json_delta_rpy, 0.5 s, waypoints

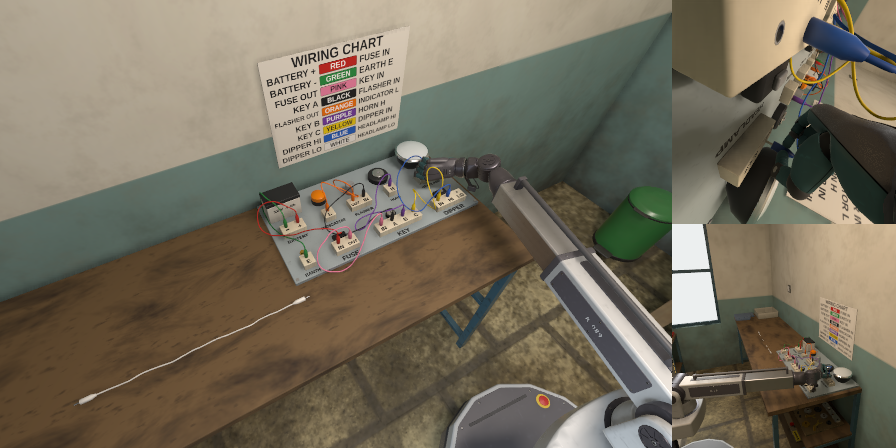R 931 13 67, 95 6 -31, -8 100 -5, 0, tips 18 37 104, 19 56 103, 7 33 74, -8 29 68, -17 31 60. Base. Camera 187 615 841, 61 -23 -76, -38 -92 -3

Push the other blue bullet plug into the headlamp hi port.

{"arm": {"position": {"x": -0.8, "y": -0.5, "z": -0.9}, "thumb": {"thumb_x": 1.1, "thumb_y": 7.0, "thumb_z": -4.1}, "index": {"index_x": 1.1, "index_y": -4.9, "index_z": -2.8}, "middle": {"middle_x": 0.0, "middle_y": -0.5, "middle_z": -3.4}, "ring": {"ring_x": 0.0, "ring_y": -0.6, "ring_z": -4.0}, "little": {"little_x": 0.4, "little_y": 0.0, "little_z": -1.9}}}
